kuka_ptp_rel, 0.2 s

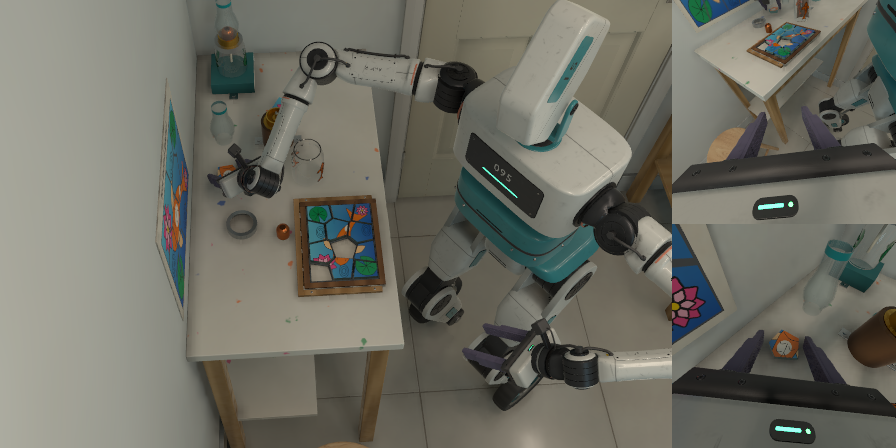R joints 93 55 -124 83 -126 88 131, 471 -588 823, -4 -76 -65, -100 5 0, 72. L joints 26 90 -42 129 -56 45 -63, 337 183 907, 13 -75 -64, -99 -17 0, 65. Torso joints 323. Base. Camera 1032 508 2433, -35 -41 -84, -77 63 2

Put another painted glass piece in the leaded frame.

R: GRIP(32.4)
